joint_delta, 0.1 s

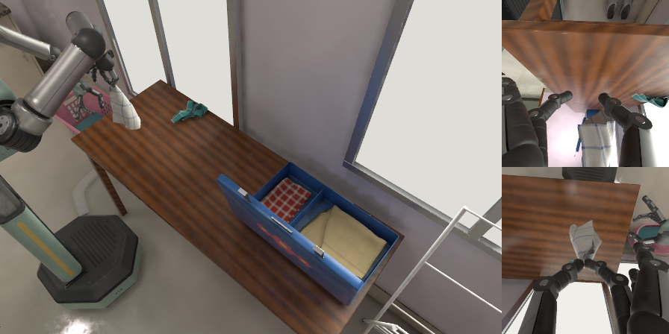R joints 119 5 -112 94 -70 27 76, 505 19 370, 0 0 -100, -19 98 0, 0, tips 0 -11 145, 23 78 145, 0 5 147, -23 78 145. L joints 77 61 -118 96 -26 24 -53, 462 226 104, 2 -67 -74, 100 2 1, 39, tips 0 30 145, 23 -101 130, 0 -28 147, -23 -102 129. Torso joints 853. Base. Camera 11 -1296 1452, 43 41 -80, 69 -72 0

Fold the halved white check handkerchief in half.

R496500503496495498521500t500515493i500500500m500478488r500501500 L500500500500500500500499t500501500i500498498m500500500r500500500
